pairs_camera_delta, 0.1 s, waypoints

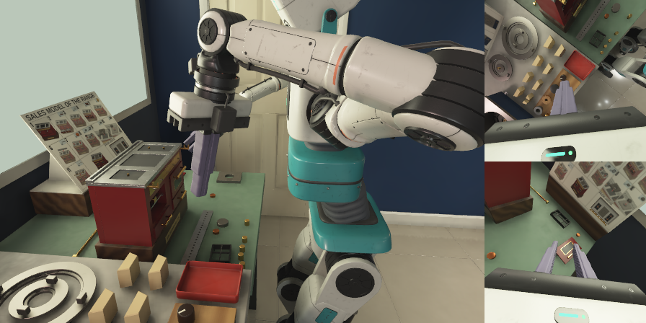R -216 -65 1306, -74 67 8, -46 -59 67, 38. L -76 46 565, -19 90 40, 77 -11 62, 0. Base. Camera 592, -1 -92 -38

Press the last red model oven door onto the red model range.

R: position x=-46 y=+19 z=+54 rotation rx=-9.4 ry=+28.8 rz=-3.6 | L: position x=+0 y=+0 z=+0 rotation rx=+0.2 ry=-0.6 rz=-0.3 | base forward=+0 left=+0 turn_left=+0.0
